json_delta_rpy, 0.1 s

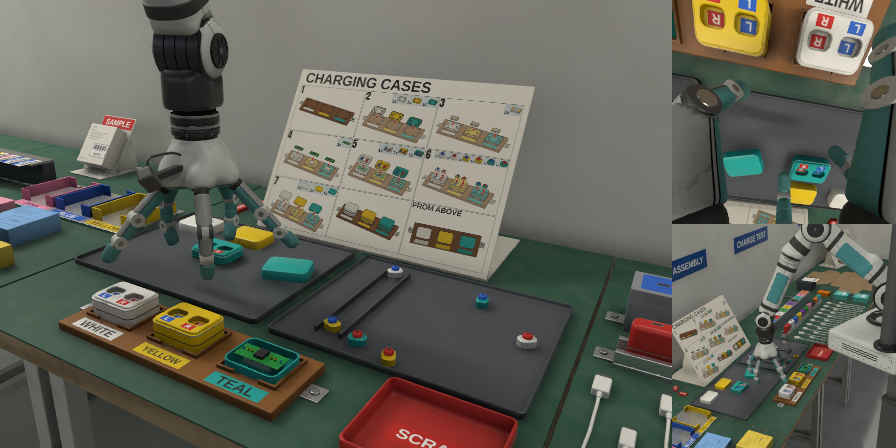R 433 274 71, -1 -1 -100, 37 93 -1, 118, tips 0 -69 147, 113 -36 129, 38 53 146, -39 53 147, -112 -36 130. Base. Camera 136 -395 370, 57 74 -35, 79 -61 2

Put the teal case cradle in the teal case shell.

{"arm": {"position": {"x": 11.1, "y": 17.1, "z": -0.7}, "rotation": {"roll": 0.2, "pitch": -0.1, "yaw": 7.3}, "grip": 0.63, "thumb": {"thumb_x": 0.0, "thumb_y": 2.2, "thumb_z": 0.0}, "middle": {"middle_x": -2.1, "middle_y": -2.7, "middle_z": 0.0}, "ring": {"ring_x": 2.1, "ring_y": -2.8, "ring_z": 0.0}}}
